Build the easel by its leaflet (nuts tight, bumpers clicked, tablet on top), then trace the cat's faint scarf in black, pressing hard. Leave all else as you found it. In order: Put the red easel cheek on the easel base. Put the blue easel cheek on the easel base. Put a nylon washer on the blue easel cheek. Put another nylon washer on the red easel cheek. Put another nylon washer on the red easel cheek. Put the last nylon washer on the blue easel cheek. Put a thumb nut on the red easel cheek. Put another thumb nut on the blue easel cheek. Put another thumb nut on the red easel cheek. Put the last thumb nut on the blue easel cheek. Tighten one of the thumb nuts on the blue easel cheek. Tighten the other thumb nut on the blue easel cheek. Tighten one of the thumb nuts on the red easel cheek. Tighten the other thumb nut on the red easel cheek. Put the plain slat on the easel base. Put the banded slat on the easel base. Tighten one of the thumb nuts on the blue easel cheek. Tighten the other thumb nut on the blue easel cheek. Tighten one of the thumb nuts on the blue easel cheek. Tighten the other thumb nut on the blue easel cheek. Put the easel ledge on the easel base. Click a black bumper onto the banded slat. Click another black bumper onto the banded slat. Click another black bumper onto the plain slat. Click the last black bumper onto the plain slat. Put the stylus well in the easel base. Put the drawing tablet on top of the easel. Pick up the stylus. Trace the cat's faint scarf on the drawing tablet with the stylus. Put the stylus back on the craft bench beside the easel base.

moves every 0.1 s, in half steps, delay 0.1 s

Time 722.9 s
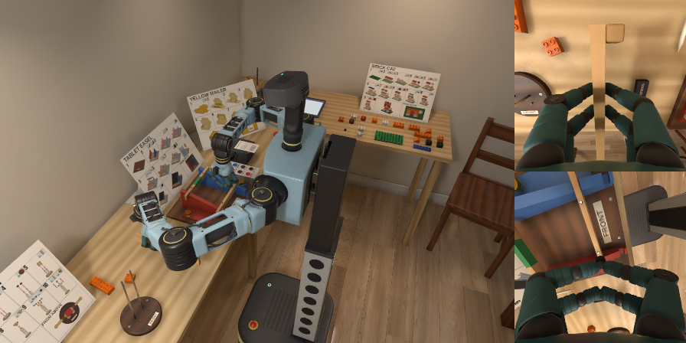C539 R472761550498600499579501439003t519492609i519511610m481506608r481494608e511708617 L412774474500600500539500592005t519510630i519489630m481490631r481511630e452700411

R561500655
R561500655
R560502652
R558500644
R554500630
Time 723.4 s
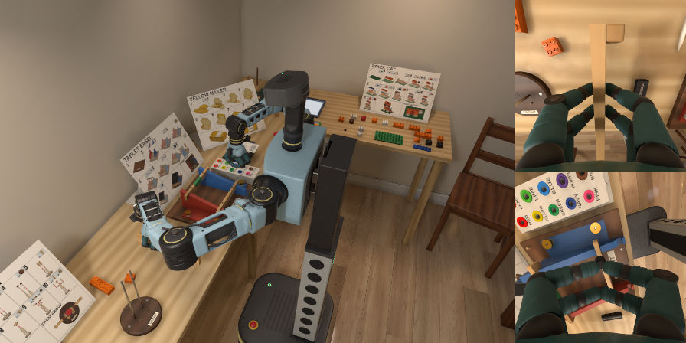C539 R484761582499600499579500439003t519492609i519511610m481506608r481494608e546704629 L412774474500600500539500592005t519510630i519489630m481490631r481511630e452700411

R541500598 L504480500
R524500559 L508448505498502500500
Ri500493495m500497498r500503498 L519428516498520500500
Ri500492494r500504498 L533428531500546500500e497472506
Ri500491493m500496497r500504497 L548446543500572498500
